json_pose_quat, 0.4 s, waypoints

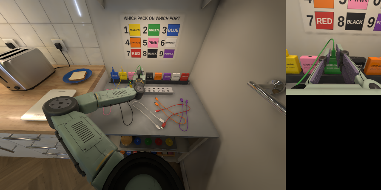R 911 27 126, 100 -2 0, -2 -100 2, 17. Base. Head 1 45. Camera 238 1 525, 71 1 -70, 1 -100 0
{"arm": {"position": [0.911, 0.027, 0.126], "rotation": [0.016, 0.706, -0.001, 0.708], "gripper": 0.017}, "base": [0.000, 0.000, 0.000], "head": [0.010, 0.777]}

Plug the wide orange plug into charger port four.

{"arm": {"position": [0.809, 0.013, 0.155], "rotation": [0.111, 0.781, 0.143, 0.598], "gripper": 0.023}, "head": [0.008, 0.778]}
